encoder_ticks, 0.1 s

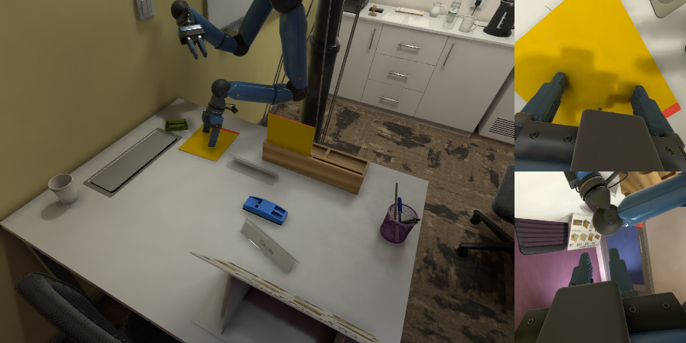R joints -27 27 104 69 -109 127, 392 168 636, -43 77 -47, -87 -49 0, 27. L joints 17 -19 123 -1 -87 4, 363 307 336, 27 10 -96, 35 -93 0, 94. Torso joints 635. Base. Camera 172 1374 1144, -1 -73 -68, -100 -1 3
1736,2356,3233,2836,805,3495,27,2241,1831,3445,2034,1055,2090,94,635,0,0,2048

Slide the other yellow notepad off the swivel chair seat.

1736,2357,3230,2836,805,3495,27,2121,1802,3457,1997,1054,2236,94,635,0,0,2048
